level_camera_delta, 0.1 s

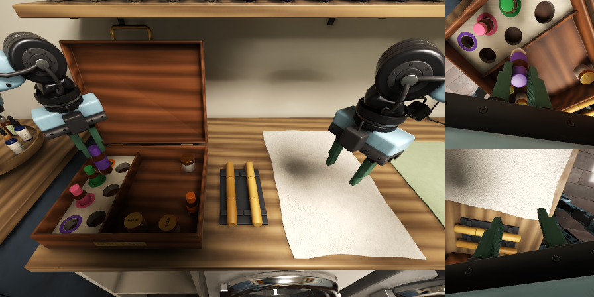R 258 304 271, 0 100 0, 43 0 -90, 50. L -312 307 339, 0 100 1, 75 -1 66, 22. Base. Head 0 42. Camera 501, 0 67 74, 100 0 0

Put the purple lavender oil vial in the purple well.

R500500500500500500500 L466500455499500500479 B500500500 E500500
